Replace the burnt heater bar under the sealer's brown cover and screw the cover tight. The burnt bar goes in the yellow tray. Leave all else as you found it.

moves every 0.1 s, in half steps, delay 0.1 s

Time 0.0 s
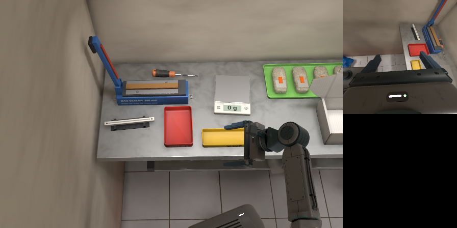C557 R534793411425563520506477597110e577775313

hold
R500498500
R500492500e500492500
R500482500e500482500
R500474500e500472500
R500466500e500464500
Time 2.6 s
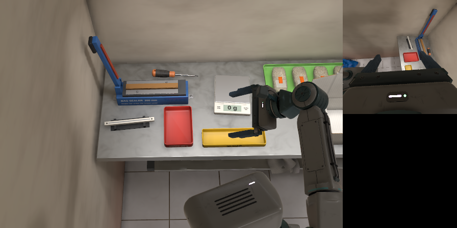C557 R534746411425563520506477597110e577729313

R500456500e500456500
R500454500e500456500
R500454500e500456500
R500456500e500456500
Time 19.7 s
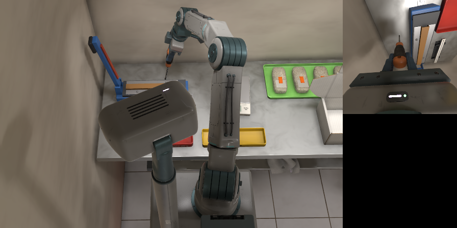C557 R486824531471596502495500400032e532731455

R504502500499500484500
R504502500
hold
hold
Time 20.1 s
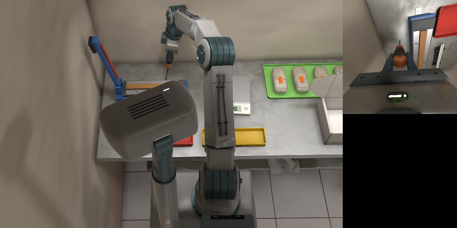C557 R486825531483599501495500400032e525731455

hold
R502494501501502498490
R502484501501504498500
R500470500501516498500
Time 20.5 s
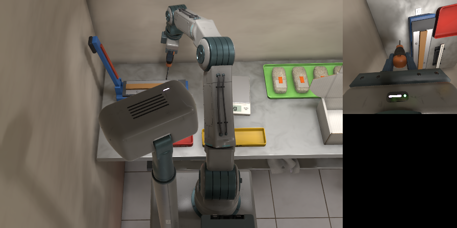C557 R487824531484599501494500400031e525731455

R501458498500534500500
R500452496498562499500
R501452494499586497500
R500452491497602496500
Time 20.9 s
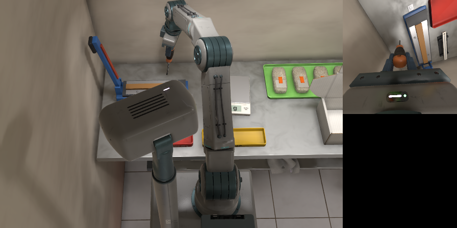C557 R487816531486599505463499407031e523727451

R499454488497610496500
R501456485496614498500
R500458482496616498500
R500460478494616499500
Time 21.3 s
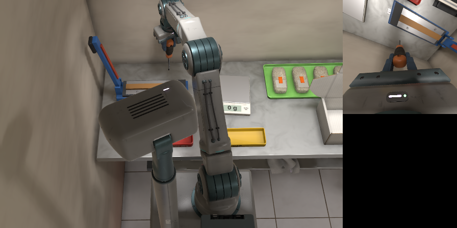C557 R487808529494599510413500451031e514720443

R499462475493616501500
R498462472495616502500
R497464470496616503500
R494470466496616503500
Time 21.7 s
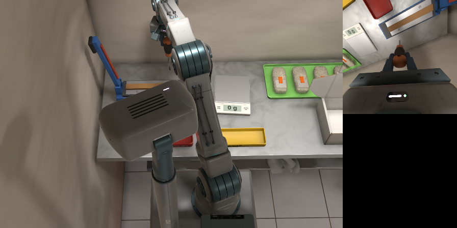C557 R486799523503600507409500541031e507717437

R494480466496614505500
R494492471497606505500
R494504475498594504500
R497510483498570504500
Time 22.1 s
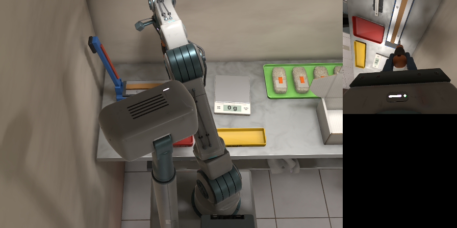C557 R485795517504600502464500593031e502715432

R498510490499544502500
R500506496499524502500
R501504498500512500500
R500502500500504500500
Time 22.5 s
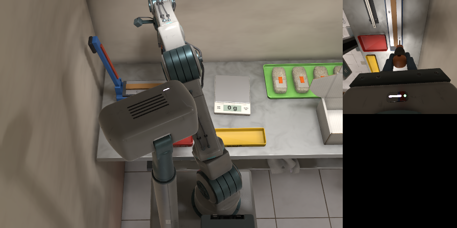C557 R485797515503600500493500600031e500715431

hold
hold
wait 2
R498512499500514500500e487504500
R495526497500526500500
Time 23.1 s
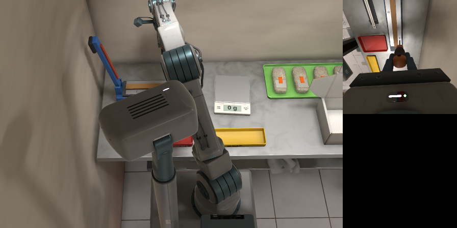C557 R485797515503600500495500600031e500715431

R494536499500532500500
R498534499500530500500
R500530500500520500500
R500524500500500500500
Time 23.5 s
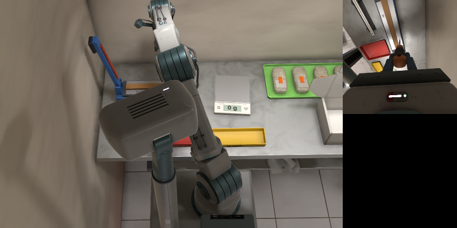C557 R484805514503600499516500599031e496717432

R502514501500454500500
R502510501500408500500
R501508503500382500500
R501508503500376500500
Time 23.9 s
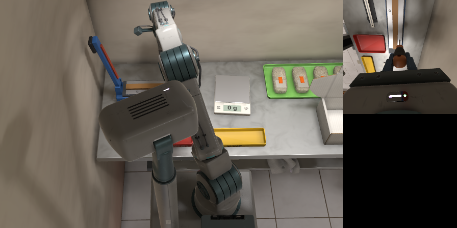C557 R484806514503600501486500599031e498717433

R499508502500376500500
R499508502501376498500
R499508502501374498500
R499508502499374497500
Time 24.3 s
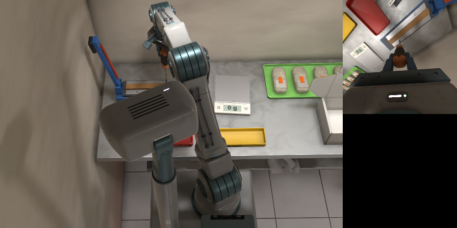C557 R484806515501600503410500544031e504715434

R499508502499376497500
R499508502501376498500
R500508500500376500500
R502508501500376500500
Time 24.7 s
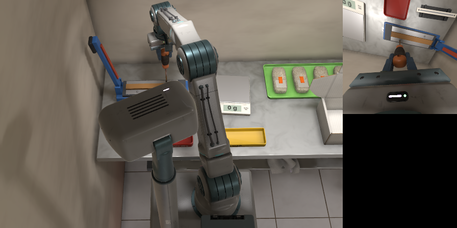C557 R483806515499600503409500459031e511715435

R500508500501376498500
R501508498501374498500
R501508498501374498500
R503508499501376498500
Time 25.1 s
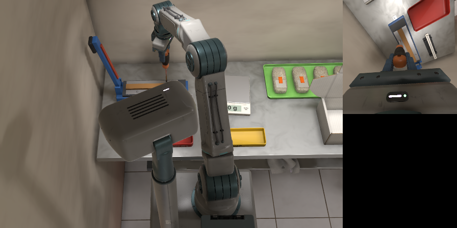C557 R483806515497600501463500407031e517715438

R503508499501376498500
R503508499499376497500
R504508500499376497500
R504510500501376498500
